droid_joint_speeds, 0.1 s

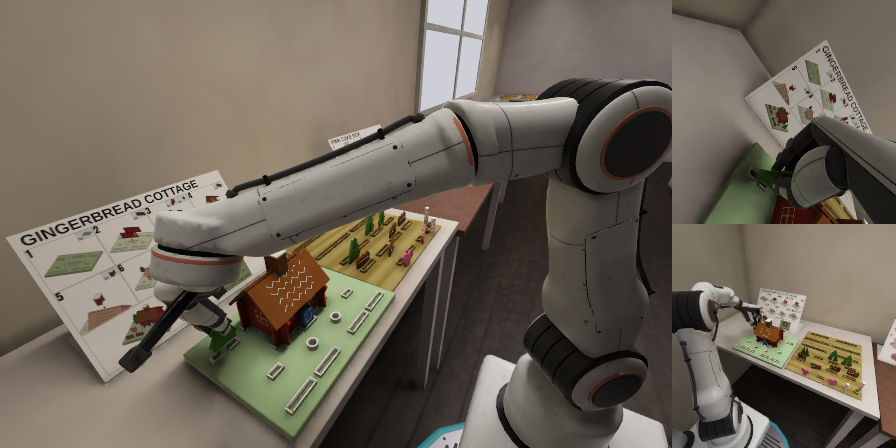R joints -40 11 97 -64 68 34, 596 264 82, 5 -34 -94, 100 2 4, 2, tips 21 54 176, 33 76 178, 9 78 177, -14 61 80, -31 59 73. Torso joints 333. Base. Camera 177 470 482, 51 -73 -46, -83 -56 -5

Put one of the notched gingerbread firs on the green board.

[-0.10, 0.08, 0.04, -0.33, 0.10, 0.41, 1.00, 0.000, 0.000, 0.000, 0.000, 0.000, 0.000, 0.000, 0.000, 0.000, 0.000, 0.000, 0.000, 0.000, 0.000, 0.000, -0.001, 0.000, 0.000, 0.00]
